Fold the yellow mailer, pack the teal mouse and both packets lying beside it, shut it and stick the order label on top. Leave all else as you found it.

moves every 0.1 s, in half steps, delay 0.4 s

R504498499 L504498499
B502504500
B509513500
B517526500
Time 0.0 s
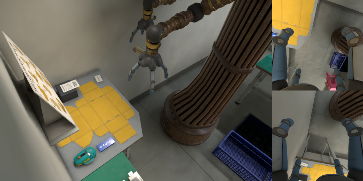C549 R528696553500600500514500401196t500390679i609500679m500609679r391500679e600631629 L528681434500600500486500599195t500610679i610500679m500390679r390500679e597618512

L497506488 B524537500
B528545500
B531548500
B530547500
B527542500
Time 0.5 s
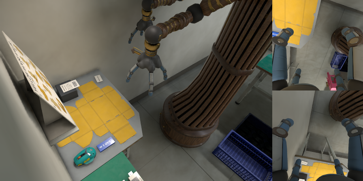C549 R525696546500600499514499401196t500390679i609500679m500609679r391500679e597631623 L524680427500600499486501599195t500610679i610500679m500390679r390500679e594618505

B521533500
B514521500
B505509501
hold
hold
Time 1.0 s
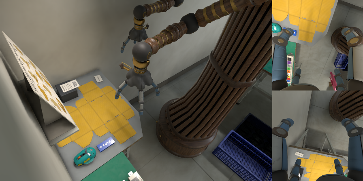C549 R512696517500600500514500401196t500390679i609500679m500609679r391500679e585631596 L511682398500600500486500599195t500610679i610500679m500390679r390500679e582618479

hold
hold
R497500493
hold
hold
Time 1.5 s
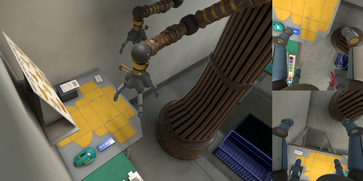C549 R511696515500600500514500401196t500390679i609500679m500609679r391500679e583631591 L511681395500600500486500599195t500610679i610500679m500390679r390500679e580618473

hold
L505496502
hold
L500498496
L496494489498500501500
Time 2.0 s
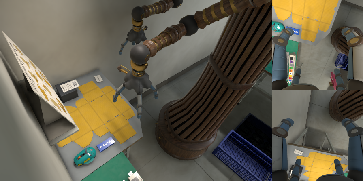C549 R510696514500600500514500401196t500390679i609500679m500609679r391500679e582631590 L510682394500600500486500599195t500610679i610500679m500390679r390500679e579618473

L492486480497500503500e492504486
L487478473495500504500e494508479
L485470467493500505500e492508473
L483462462492502507500e491508471
L481458456490502508500e491512467
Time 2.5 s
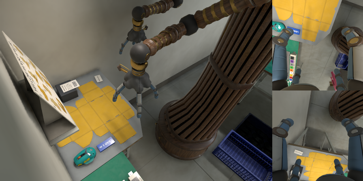C549 R511696514500600500514500401196t500390679i609500679m500609679r391500679e582631590 L509680393500600499486501599195t500610679i610500679m500390679r390500679e579618472

L477454453488502509500e493514460
L475450452488504509500e493514455
L476446451486504508500e495514455
L479446452486504508500e497518454
L479446459486506508500e500518451
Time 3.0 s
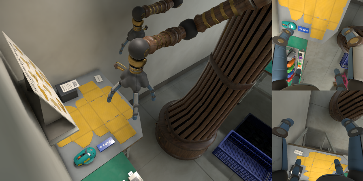C549 R511696514500600500514500401196t500390679i609500679m500609679r391500679e582632590 L504671383494599491487508599195t500610679i610500679m500390679r390500679e577620466

L483450462486506508500e504520449
L485452467486508508500e506520450
L487456473485508506500e509520451
L490462480484510504500e511518453
L492468486486510503500e514518454
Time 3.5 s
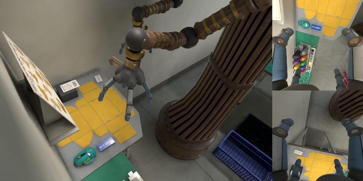C549 R511696514500600500514500401196t500390679i609500679m500609679r391500679e582631590 L496656371487597479490520597195t500610679i610500679m500390679r390500679e577625453

L495476493488510503500e515518456
L499482496489510500500e514518460
L501488502491510499500e516516464
L502492506493510498500e517514467
L506498509493510498500e519512471
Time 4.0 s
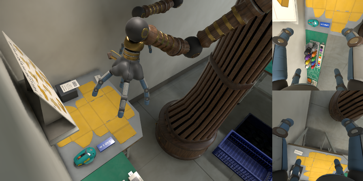C549 R511696514500600500514500401196t500390679i609500679m500609679r391500679e582631590 L492645365482592466498534594195t500610679i610500679m500390679r390500679e581632438

L506500510493510498500e516512474
L507504512495508498500e515510477
L507504512497506497500e510508481
L508506510497506497500e509506486
L506506509499506496500e506504489
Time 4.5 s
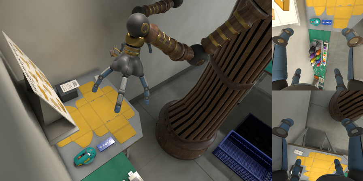C549 R511696514500600500514500401196t500390679i609500679m500609679r391500679e582631590 L492643366481590461507541591195t500610679i610500679m500390679r390500679e586635431

L505504507499504498500e503500492
L505502502e500500496
hold
hold
hold
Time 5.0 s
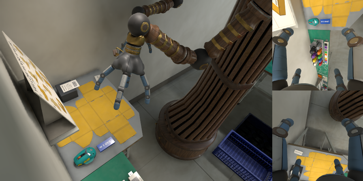C549 R511696514500600500514500401196t500390679i609500679m500609679r391500679e582631590 L493645370481589459514544589195t500610679i610500679m500390679r390500679e590638426

hold
hold
L506498498
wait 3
L502498499
L500496500
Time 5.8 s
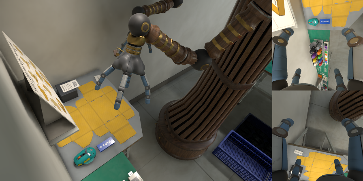C549 R511696514500600500514500401196t500390679i609500679m500609679r391500679e582631590 L494645370481589459514544589195t500610679i610500679m500390679r390500679e591639426

L497494499501502502500
L495494498501502504500
L492492497500500504500e494496490
L490488495500500506500e494496485
L487486494503502507500e492496484
L483484496503502507500e490496485
L481482495502502510500e491494482
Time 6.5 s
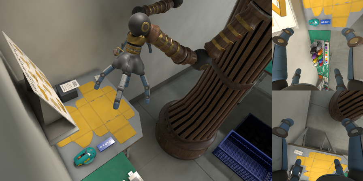C549 R511696514500600500514500401196t500390679i609500679m500609679r391500679e582631590 L493644369479589460514543589195t500610679i610500679m500390679r390500679e590638426

L479480495503502512500e493494481
L478478494503502512500e492494480
L477476492503504512500e490494476
L476474492503504514500e490492474
L476472492503504514500e491492471
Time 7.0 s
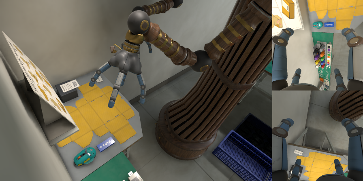C549 R511696514500600500514500401196t500390679i609500679m500609679r391500679e582631590 L488641368473588461512543589195t500610679i610500679m500390679r390500679e589638421

L476472492505504513500e492492469
L476472492505504513500e493492466
L476472494504504516500e494492464
L476472494504504516500e496492463
L478472494506504515500e497492460
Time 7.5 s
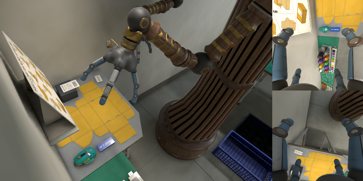C549 R511696514500600500514500401196t500390679i609500679m500609679r391500679e582631590 L480634367463585464509542590195t500610679i610500679m500390679r390500679e587636415

L480472493507506512500e499490460
L482476492507506512500e501490459
L484478493507504512500e505492457
L487480494506504510500e507492457
L490480495506506510500e508492456
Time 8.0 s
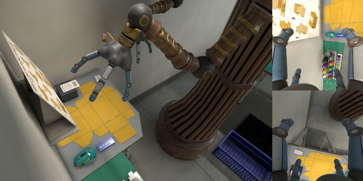C549 R511696514500600500514500401196t500390679i609500679m500609679r391500679e582631590 L472627366451581469507539592195t500610679i610500679m500390679r390500679e586634405

L494486496508506510500e512492454
L496490495508506510500e515494456
L499492496507506508500e515492456
L501496497509504507500e515492456
L503500497510504505500e517490457
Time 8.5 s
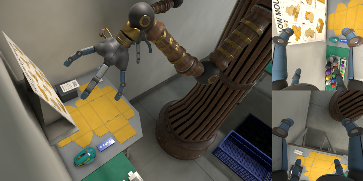C549 R511696514500600500514500401196t500390679i609500679m500609679r391500679e582631590 L467621364442578476507535593195t500610679i610500679m500390679r390500679e588632394

L507504497510506505500e520490458
L510506498510504503500e521490460
L512508497510504503500e521492461
L513510499512504502500e522492463
L516514498511502500500e523492465
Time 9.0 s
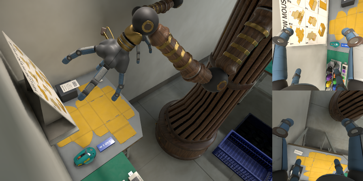C549 R511696514500600500514500401196t500390679i609500679m500609679r391500679e582631590 L466620364436575485509527596195t500610679i610500679m500390679r390500679e594630380

L517516500510502498500e523490465
L519518499510502498500e524492467
L521518498510502498500e523492472
L520518501512502497500e522492474
L520518501510502498500e520492475
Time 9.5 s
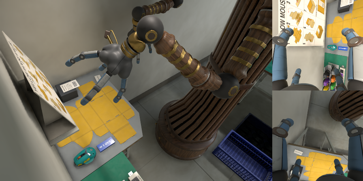C549 R511696514500600500514500401196t500390679i609500679m500609679r391500679e582631590 L468624363435575493511519598195t500610679i610500679m500390679r390500679e602629370

L522518500509500496500e519494477
L520516501509500496500e518492480
L518514502507500497500e516492481
L518514502507500497500e513494484
L515512500506500498500e512496487
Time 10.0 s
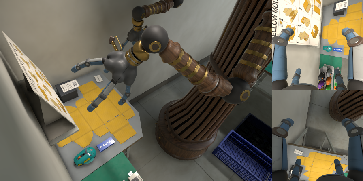C549 R511696514500600500514500401196t500390679i609500679m500609679r391500679e582631590 L473629363436577500512510599195t500610679i610500679m500390679r390500679e608628365

L513510501506500498500e508494488
L512508502e506494489
L510506503504502499500e503496492
L507502502e500496494
L504500500502500499500
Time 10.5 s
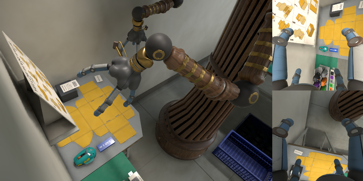C549 R511696514500600500514500401196t500390679i609500679m500609679r391500679e582631590 L477633363438578505512503599195t500610679i610500679m500390679r390500679e613627361

hold
L503498503
hold
hold
hold
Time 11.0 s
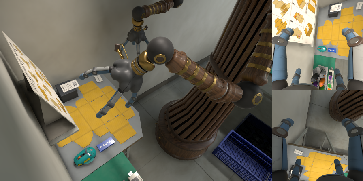C549 R511696514500600500514500401196t500390679i609500679m500609679r391500679e582631590 L479635363439579508512500599195t500610679i610500679m500390679r390500679e615627360

hold
L501498504
hold
L503496503
L503496503
hold
R500498500t500502500i499500500m500499500r501500500 Lt500498500i498500500m500502500r502500500
R486486491500502504500i498500501m500498501r502500501 Lt500493500i493500500m500507500r507500500
R465472477500504511500t500511504i483500505m500483505r517500505 Lt500488500i488500500m500512500r512500500
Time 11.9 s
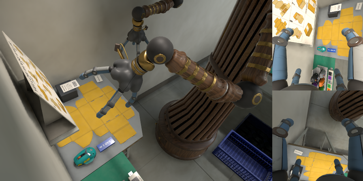C549 R511696514500600500514500401196t500390679i609500679m500609679r391500679e582631590 L479635364439579508512500599195t500610679i610500679m500390679r390500679e615627360

R446460466501506514500t500503500i497500500m500497500r503500500 Lt500489500i488500500m500511500r512500500
R434452459503508518500t500507502i489500503m500489503r511500503 Lt500492500i489500500m500511500r511500500
R431448456502508521500t500495498i508500497m500508497r492500497 Lt500495500i489500500m500511500r511500500
R429446457500508522500t500499500i499500500m500499500r501500500 Lt500495500i489500500m500511500r511500500
R429444457500508522500t500510502i484500502m500484502r516500502 Lt500494500i489500500m500511500r511500500
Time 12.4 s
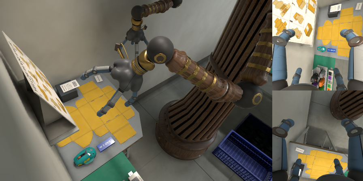C549 R507693511497600500513500401193t500394680i606500680m500606680r394500680e579631589 L479635364439579508512500599186t500603679i603500679m500397679r397500679e615627360

R429446457501508523500t500501499i503500499m500503499r496500499 Lt500493500i489500500m500511500r511500500
R429446455501508523500t500497498i506500497m500506497r494500497 L503498503t500492500i489500500m500511500r511500500
R429446455501508523500e441464465 Lt500492500i488500500m500512500r512500500
R427446456501508523500i505500498m500505498 Lt500491500i489500500m500511500r511500500
R427446458500508522500 Lt500491500i495500500m500505500r505500500
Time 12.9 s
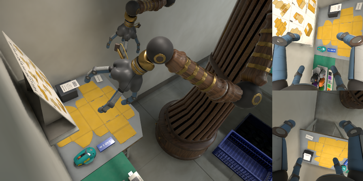C549 R486679500480598503505504400181t500398681i599500681m500599681r401500681e564625580 L479635364439579508512500599157t500591679i585500679m500414679r415500679e615627360

R429446457500508522500r499500500 Lt500491500i496500500m500505500r504500500
R429446457501508523500 Lt500491500
R429446457501508523500 Lt500500499i496500500m500504500r504500500
R427446458501508523500 Lt500492499i483500498m500516498r517500498
R427446458501508523500e457454450 Lt500497500i499500500m500500499r501500500
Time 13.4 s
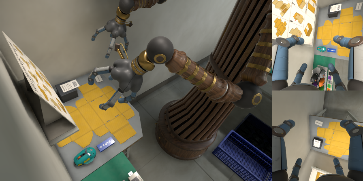C549 R463664486461592507495505400191t500395679i605500679m500605679r396500679e546614567 L479635364439579508512500599128t500577679i570500679m500430679r430500679e615627360

R428446460501508523500e458452448 Lt500491500i493500499m500507499r507500499
R428446460501506523500e463454444 Lt500500501i508500501m500492501r492500501
R430446459501506523500 Lt500501500
R427446458501508523500
R427446458502508521500 Lt500501500i503500500r497500500
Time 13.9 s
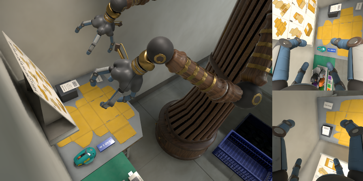C549 R445651474446583512486505401191t500395679i605500679m500605679r395500679e536605555 L479635364439579508512500599108t500568678i559500678m500440678r441500678e615627360

R427446458502508521500
R430446459501508523500
R439452466501506519500
R452460476500504515500
R472476489500502511500
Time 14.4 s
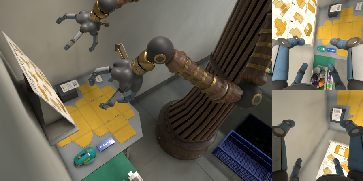C549 R424636462432571518478503403191t500395679i605500679m500605679r395500679e528593538 L479635364439579508512500599116t500568679i567500679m500433679r433500679e615627360

R492490501
hold
hold
hold
hold
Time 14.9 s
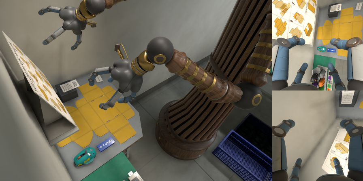C549 R408625452424561522472500404191t500395679i605500679m500605679r395500679e525582522 L479635363439579508512500599116t500568679i568500679m500433679r432500679e615627360

hold
R505496502
hold
hold
hold
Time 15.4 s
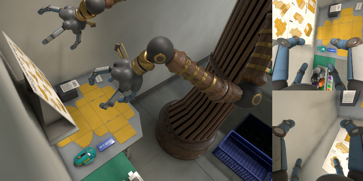C549 R408625453423560522472500404191t500395679i605500679m500605679r395500679e525582522 L479635364439579508512500599116t500568679i568500679m500433679r432500679e615627360

hold
R503500503
R503504503 L503504501
R503510503e497504493 L503512503e494508496
R503518503e497514493 L503518503e493518494
R502526506e499524492 L501524504e491526495
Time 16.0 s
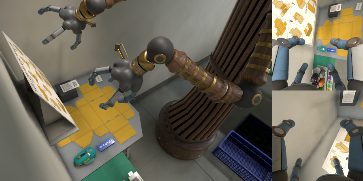C549 R408625453423560522472500404191t500395679i605500679m500605679r395500679e525582522 L479635364439579508512500599116t500568679i568500679m500433679r432500679e615627360

R501532504e500530489 L501532504e493532498
R503540503e502538488 L501540504e496538500
R503546503e504542488 L503546503e496540501
R503550503e504542488 L503550501e497542503
R503542503e502538488 L503544501e496540500
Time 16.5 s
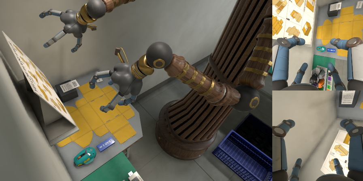C549 R408631453423560522472500404191t500395679i605500679m500605679r395500679e524586522 L479641364439579508512500599116t500568679i568500679m500433679r432500679e615632360

R503538503e500538489 L503538503e495538498
R503538503e500536489 L503536503e495538498
R503540503e500538489 L503538503e493538498
R501538504e500538489 L501540504e494538496
R503540503e500540489 L501542504e494538496
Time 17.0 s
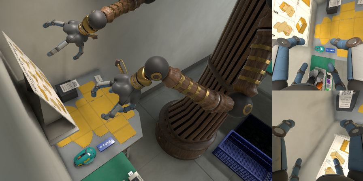C549 R408645453423560522472500404191t500395679i605500679m500605679r395500679e525600522 L479655364439579508512500599116t500568679i568500679m500433679r432500679e616646360

R503542503e502540488 L503542501e495540498
R503540503e500538489 L503538501e493538498
R503540503e500538489 L503538503e493538498
R501538504e500538489 L501538504e495538498
R503540503e502540488 L501540504e495538498
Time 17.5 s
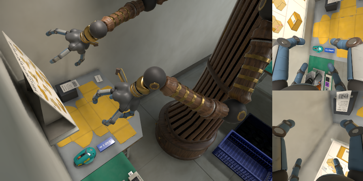C549 R408656453423560522472500404191t500395679i605500679m500605679r395500679e525612522 L479667364439579508512500599116t500568679i568500679m500433679r432500679e616658360

R503538503e500538489 L503538503e495538498
R503536503e501536491 L503536503e494538496
R501538504e501538491 L503538501e495538498
R503538503e500538489 L501538502e493538498
R503540503e500538489 L501540504e493538498
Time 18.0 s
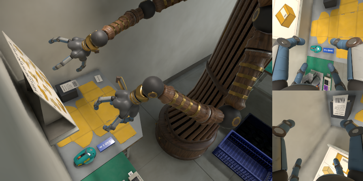C549 R408668453423560522472500404191t500395679i605500679m500605679r395500679e525624522 L479678364439579508512500599116t500568679i568500679m500433679r432500679e616669360

R501540504e500538489 L501540504e495538498
R501540504e502540488 L503540501e496538500
R503536503e501538491 L503536501e495536498
R503536503e501536491 L503536503e494536496
R503538503e500536489 L501538504e495538498
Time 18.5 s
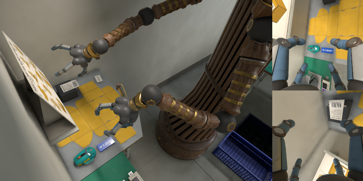C549 R408678453423560522472500404191t500395679i605500679m500605679r395500679e525633522 L479688364439579508512500599116t500568679i568500679m500433679r432500679e616678360

R503538501e500536489 L501538504e495538498
R503540501e500538489 L503540501e495538498
R503540503e501540491 L503540501e496540500
R503538503e501540491 L501538504e495538498
R501538504e501538491 L501536504e495538498
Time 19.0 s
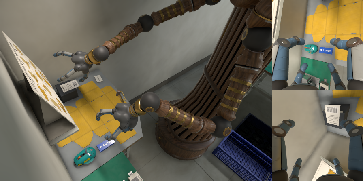C549 R408689453423560522472500404191t500395679i605500679m500605679r395500679e525644522 L479700364439579508512500599116t500568679i568500679m500433679r432500679e616689360

R501536504e501538491 L503534501e495538498
R503530503e499536492 L503530501e493534494
R503522503e499528492 L501522502e493528492
R501514502e499518492 L501516504e494518496
R501506502
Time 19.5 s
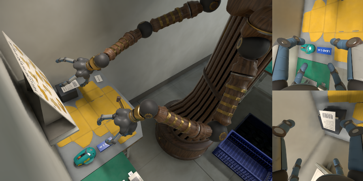C549 R408701453423560522472500404191t500395679i605500679m500605679r395500679e525655522 L479711364439579508512500599116t500568679i568500679m500433679r432500679e616701360

R503502503
hold
hold
hold
R501524502 L500526500
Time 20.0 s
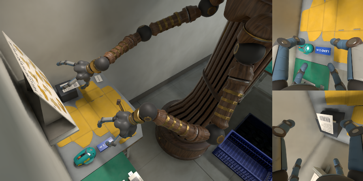C549 R408705453423560522472500404191t500395679i605500679m500605679r395500679e524662522 L479715364439579508512500599116t500568679i568500679m500433679r432500679e615708359

R498548501 L496552501
R494560502 L488562503
R491558506 L480560504e495508515
R493552505 L479550506498498501500e492504507
R495540504 L483538505
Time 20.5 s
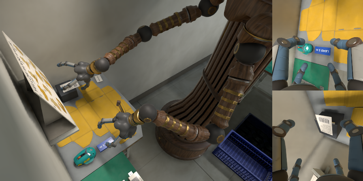C549 R408709453423560522472500404191t500395679i605500679m500605679r395500679e525663522 L479720364439579508513500599116t500568679i568500679m500433679r432500679e616708360

R497520503 L493518503
L499504503
hold
hold
R503500503
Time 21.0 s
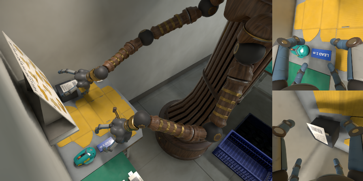C549 R405723453423560523472500404191t500395679i605500679m500605679r395500679e528667516 L473734364439579507512500599116t500568679i568500679m500433679r432500679e615712365

Re497486493
Re491476495
Re490472495
Re491472493
hold
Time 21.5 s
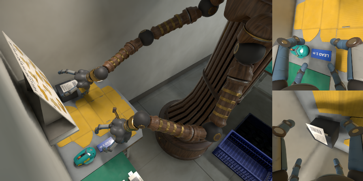C549 R405724453423560522472500404191t500395679i605500679m500605679r395500679e527666516 L473734364439579507512500599116t500568679i568500679m500433679r432500679e615712365

hold
hold
R501498502 L503500501
R496502501 L504502500
R496504501 L504504500
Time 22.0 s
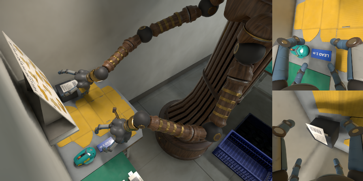C549 R405724453423560522472500404191t500395679i605500679m500605679r395500679e525661517 L473734364439579507512500599116t500568679i568500679m500433679r432500679e615712365

R496504501 L504506500
R496504500 L504506500
R496506500 L503506501
R499508503 L503508501
R501508504 L503508503
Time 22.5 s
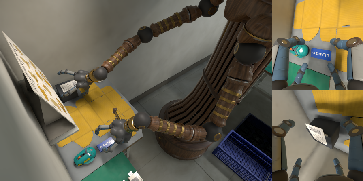C549 R404725453423560522472500404191t500395679i605500679m500605679r395500679e526661515 L474735364439579507512500599116t500568679i568500679m500433679r432500679e616712366

R503508503 L501508504
R505508502 L501508502
R503508503 L503508501
R503508503 L503508501
R503510503 L501510502
